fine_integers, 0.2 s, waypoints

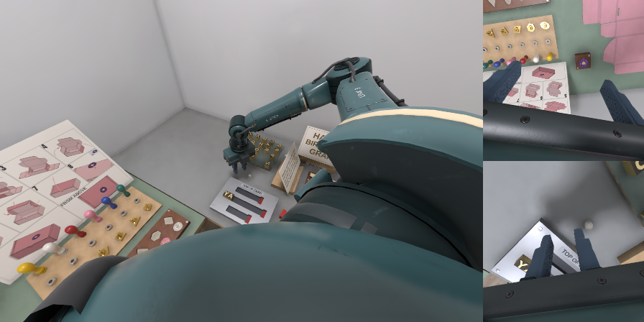R 404 -316 70, -1 0 -100, -17 -98 0, 30. L 433 392 400, 0 0 -100, 0 100 0, 110. Base. Head -41 49. Camera 88 -51 593, 49 -43 -75, -66 -75 0
40367,-31618,6958,-31280,2735,108,3008,43285,39234,40002,-15,31412,0,11000,0,0,0,-7162,8556

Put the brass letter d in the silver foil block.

43562,-36920,7258,-30540,7471,-8,3008,43287,39223,40024,-16,31412,5,11000,-4,6,-1,-7157,8556
